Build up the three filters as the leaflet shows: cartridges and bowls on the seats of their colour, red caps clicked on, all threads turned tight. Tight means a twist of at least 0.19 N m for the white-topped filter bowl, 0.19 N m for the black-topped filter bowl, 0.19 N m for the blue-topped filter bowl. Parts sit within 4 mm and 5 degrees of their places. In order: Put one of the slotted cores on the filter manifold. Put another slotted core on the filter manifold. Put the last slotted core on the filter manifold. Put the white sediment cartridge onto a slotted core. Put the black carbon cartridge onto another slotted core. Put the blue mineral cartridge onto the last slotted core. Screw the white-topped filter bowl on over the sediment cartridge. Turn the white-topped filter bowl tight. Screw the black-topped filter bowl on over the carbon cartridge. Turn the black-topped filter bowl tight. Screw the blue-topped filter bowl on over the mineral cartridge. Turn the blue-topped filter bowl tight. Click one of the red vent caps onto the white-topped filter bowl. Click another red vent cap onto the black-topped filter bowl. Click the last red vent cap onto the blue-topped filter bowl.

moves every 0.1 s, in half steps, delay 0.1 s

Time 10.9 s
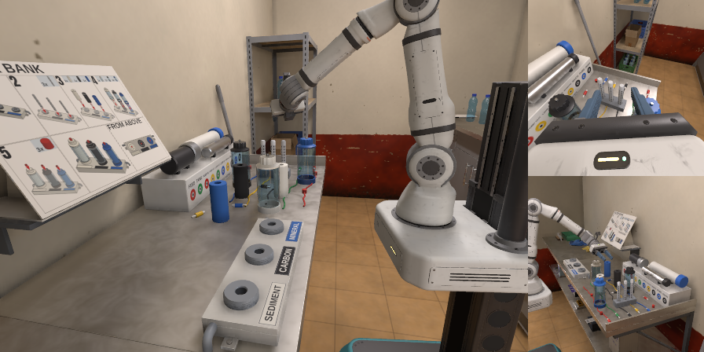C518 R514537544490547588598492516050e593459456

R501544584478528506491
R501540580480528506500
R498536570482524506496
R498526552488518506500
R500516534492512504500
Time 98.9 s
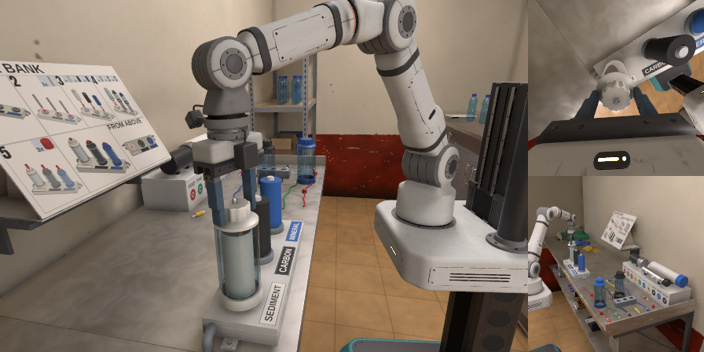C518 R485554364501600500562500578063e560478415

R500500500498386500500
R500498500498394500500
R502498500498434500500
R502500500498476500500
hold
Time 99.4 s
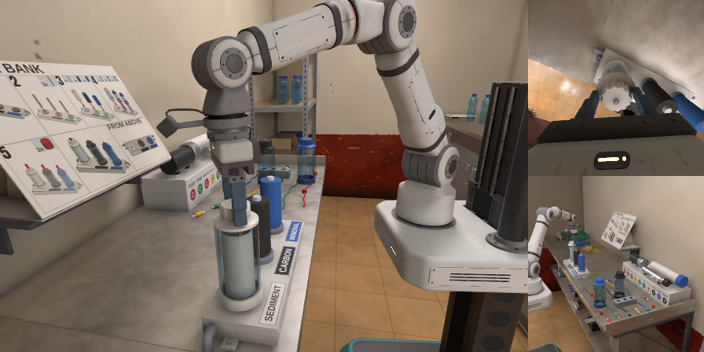C518 R485554364500600500467500594063e560477415

R500500500500500500460
R500498500500500500460
R500498500500500500460
R500500500500500500460
R500500500500500500460
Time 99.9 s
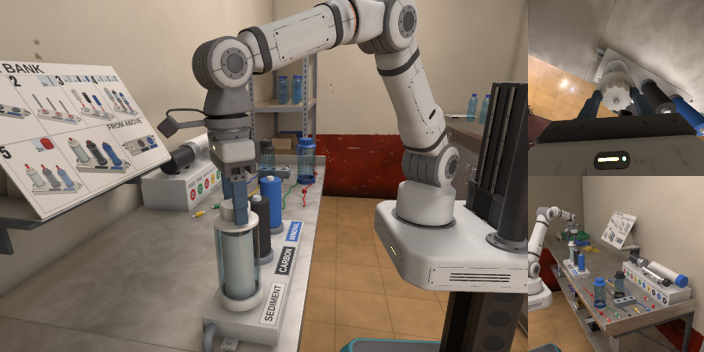C518 R485554364500600500465500594053e560477415

R500502500500500500490
R500502500500508500490
R500502500502546500490
R500502500502588500500
R500502500502608500500
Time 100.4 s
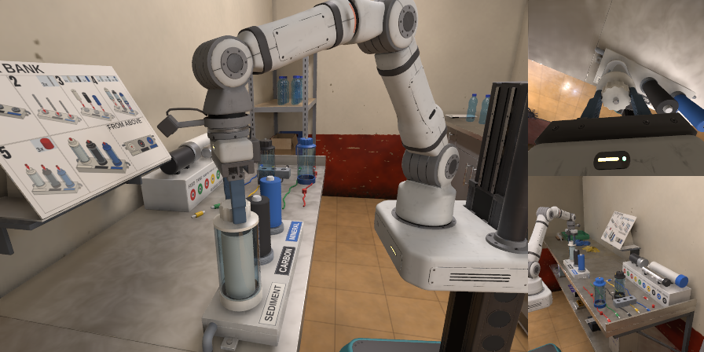C518 R485554364500600500478500597049e560477415

R500502500504612500500
R500502500504614500500
R500502500506614498500
R500502500506612498500
R500502500506612498500
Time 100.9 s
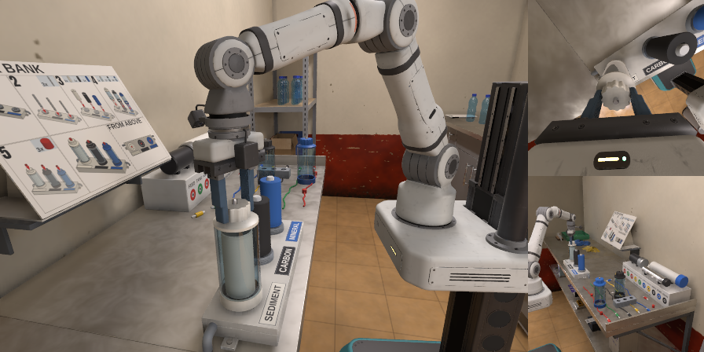C518 R485554364499600498572502570049e561477415

R500502500506612496500
R502502500506612496500
R502502500506612494500
R502502500504612494500
R502502500504612494500
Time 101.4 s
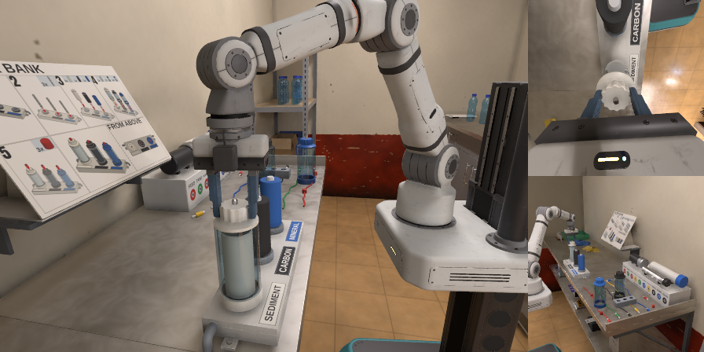C518 R485554364498600499597502475049e561477415

R502502500502614494500
R502502500502614494500
R502502500502612494500
R502502500502612496500
R502502500502614496500
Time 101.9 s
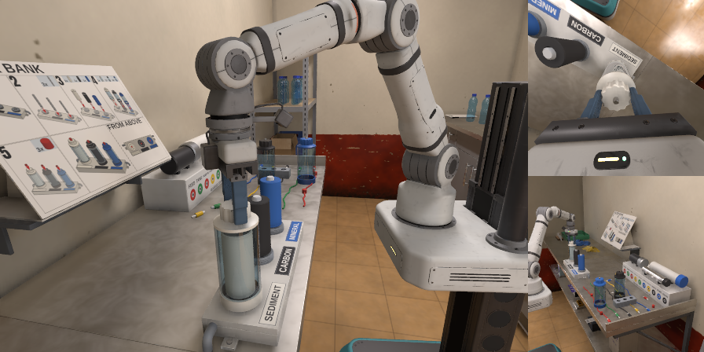C518 R485554364498600500537501407049e561477415

R502502500500614496500
R502502500500612496500
R502502500500612496500
R502502500502612496500
R502502500502612496500
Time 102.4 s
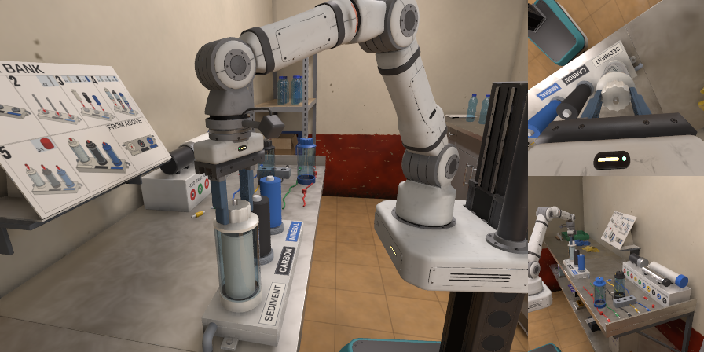C518 R485554364498600500431499427049e561477415

R502502500502612496500
R502502500502614496500
R502502500502614496500
R502502500502612496500
R502502500502604496500
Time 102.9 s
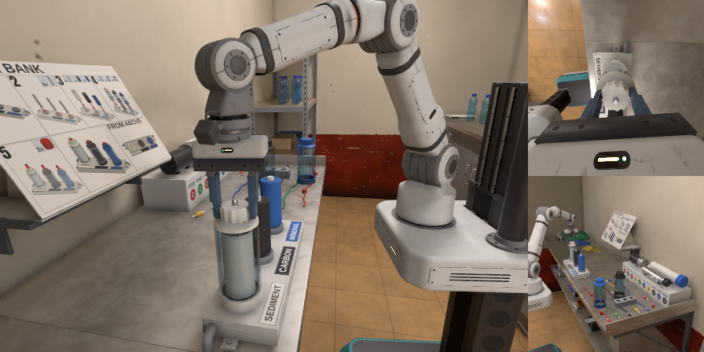C518 R485554364499600500402499522049e561477415

R500502500502566496500
R500502500500526496500
hold
hold
R500502500500500496514
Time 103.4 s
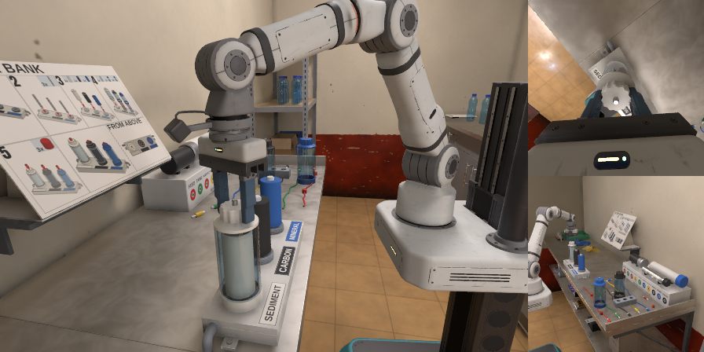C518 R485554364499600500425499567049e561477415

hold
hold
R500500500
R502498500500492500500
R502498500500454500500
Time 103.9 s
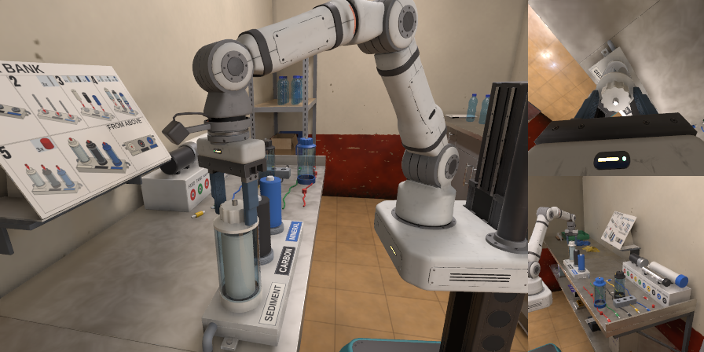C518 R485555364500600500426500567063e560477415

R500500500498412500500
R500500500498392500500
R500500500498388500500
R500498500498386500500
R500500500498394500500
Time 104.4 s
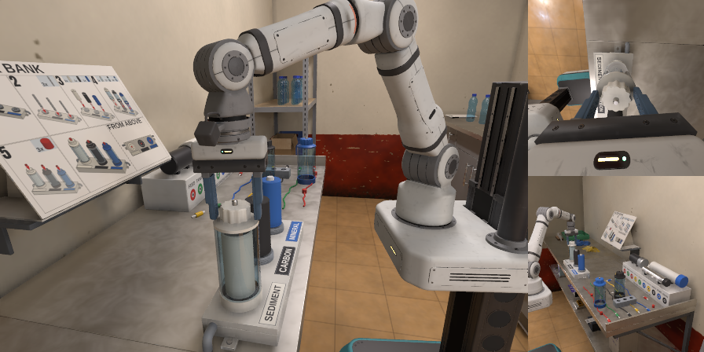C518 R485555364500600500400500499063e560477415

R500500500500434500500
R500500500500476500500
hold
R500500502500500500460
R502498500500500500460
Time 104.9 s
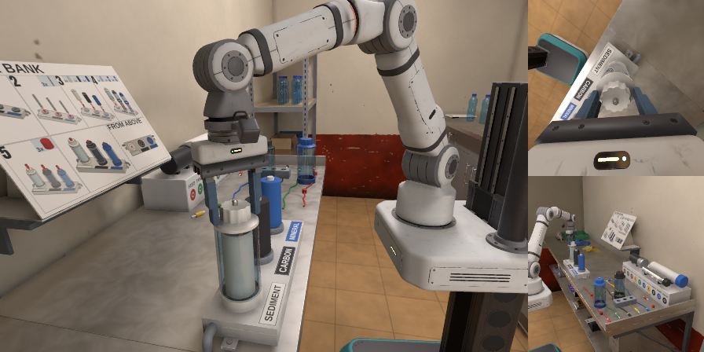C518 R485555364500600500413500451063e560477415

R502498500500500500460
R500500500500500500460
R500500502500500498460
R500502500502500498490
R500502500502508498490
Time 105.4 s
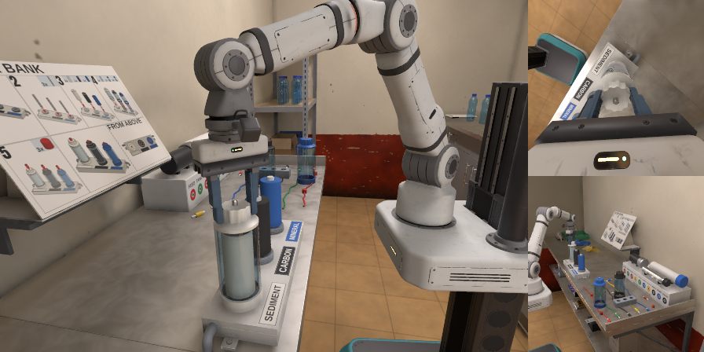C518 R485554364499600500413499451050e561477415

R500502502502540498490
R500502502502574498500
R500502502502592498500
R500502502502596498500
R500502502504596498500
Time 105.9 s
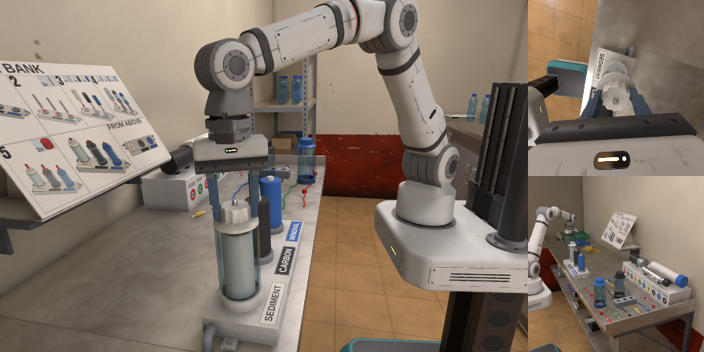C518 R485554363499600499400499494050e561477415

R502502502504590496500
R502502502502558496500
hold
R502502500502510496500
hold
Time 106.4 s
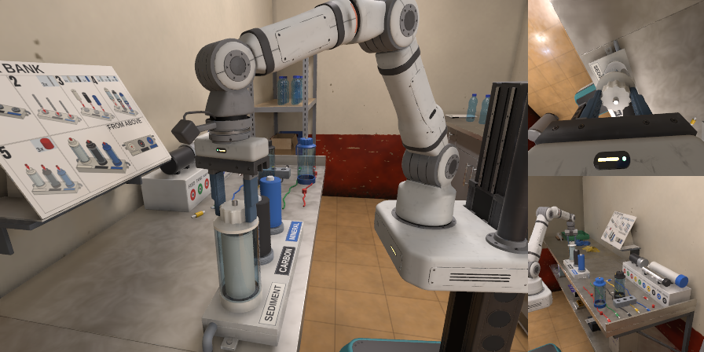C518 R485554364499600499413499549050e561477415

hold
R500502500500506498523
hold
hold
hold
hold
